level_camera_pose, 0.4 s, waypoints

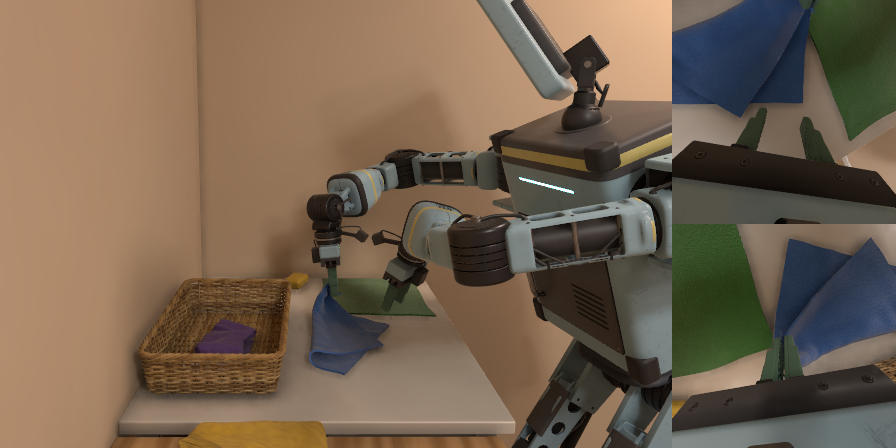R 11 466 1296, 13 98 -11, -1 -11 -99, 4. L 147 451 1194, -23 94 27, 59 -8 80, 47. Base. Camera 1337, 1 22 97, 100 -3 0
R503617574513598489499489401004 L537613549477594527559492580047 B500500500

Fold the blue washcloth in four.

R502616575516598486499486401000 L535615557476592531578499563039
